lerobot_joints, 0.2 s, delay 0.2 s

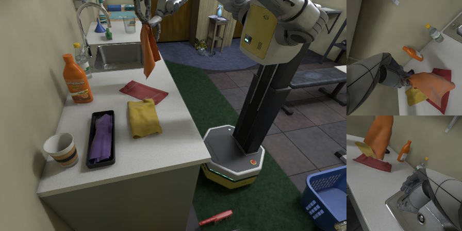R joints 62 98 -73 118 96 -28 11, 594 -413 1087, 4 18 -98, 90 42 11, 32, tips 15 27 134, 25 74 136, 6 75 135, -11 75 131. L joints 123 16 -97 75 86 -88 81, 690 -113 1281, 1 33 -94, -99 -11 -5, 0, tips 17 -44 136, 25 -57 137, 6 -53 135, -11 -51 131. Torso joints 793. Base. Camera 826 815 1505, -23 -72 -66, -96 28 3
{"right_j1.pos": 62.1, "right_j2.pos": 97.9, "right_j3.pos": -73.2, "right_j4.pos": 117.9, "right_j5.pos": 95.8, "right_j6.pos": -28.2, "right_j7.pos": 10.7, "right_grip.pos": 31, "right_thumb_x.pos": 14.6, "right_thumb_y.pos": 26.7, "right_thumb_z.pos": 134.1, "right_index_x.pos": 24.8, "right_index_y.pos": 74.4, "right_index_z.pos": 135.6, "right_middle_x.pos": 6.5, "right_middle_y.pos": 74.7, "right_middle_z.pos": 135.4, "right_ring_x.pos": -11.3, "right_ring_y.pos": 75.2, "right_ring_z.pos": 131.1, "left_j1.pos": 122.6, "left_j2.pos": 15.5, "left_j3.pos": -96.9, "left_j4.pos": 74.6, "left_j5.pos": 85.5, "left_j6.pos": -88.1, "left_j7.pos": 81.2, "left_grip.pos": 0, "left_thumb_x.pos": 17.4, "left_thumb_y.pos": -44.3, "left_thumb_z.pos": 135.6, "left_index_x.pos": 25.3, "left_index_y.pos": -57.0, "left_index_z.pos": 136.6, "left_middle_x.pos": 5.8, "left_middle_y.pos": -53.5, "left_middle_z.pos": 134.8, "left_ring_x.pos": -11.3, "left_ring_y.pos": -51.4, "left_ring_z.pos": 130.9, "t1.pos": 792.7, "forward.pos": 0.0, "left.pos": 0.0, "turn_left.pos": 0.0}

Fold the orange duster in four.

{"right_j1.pos": 58.7, "right_j2.pos": 98.0, "right_j3.pos": -73.3, "right_j4.pos": 125.3, "right_j5.pos": 71.1, "right_j6.pos": -25.0, "right_j7.pos": 48.4, "right_grip.pos": 31, "right_thumb_x.pos": 14.9, "right_thumb_y.pos": 26.1, "right_thumb_z.pos": 134.1, "right_index_x.pos": 24.8, "right_index_y.pos": 74.5, "right_index_z.pos": 135.5, "right_middle_x.pos": 6.4, "right_middle_y.pos": 74.7, "right_middle_z.pos": 135.4, "right_ring_x.pos": -11.3, "right_ring_y.pos": 74.9, "right_ring_z.pos": 131.1, "left_j1.pos": 122.0, "left_j2.pos": 14.8, "left_j3.pos": -97.3, "left_j4.pos": 71.8, "left_j5.pos": 86.6, "left_j6.pos": -90.5, "left_j7.pos": 84.2, "left_grip.pos": 0, "left_thumb_x.pos": 20.1, "left_thumb_y.pos": -68.8, "left_thumb_z.pos": 125.6, "left_index_x.pos": 21.6, "left_index_y.pos": -41.3, "left_index_z.pos": 130.5, "left_middle_x.pos": 5.9, "left_middle_y.pos": -49.7, "left_middle_z.pos": 132.2, "left_ring_x.pos": -11.3, "left_ring_y.pos": -51.8, "left_ring_z.pos": 130.9, "t1.pos": 792.7, "forward.pos": -0.1, "left.pos": 0.0, "turn_left.pos": 0.0}
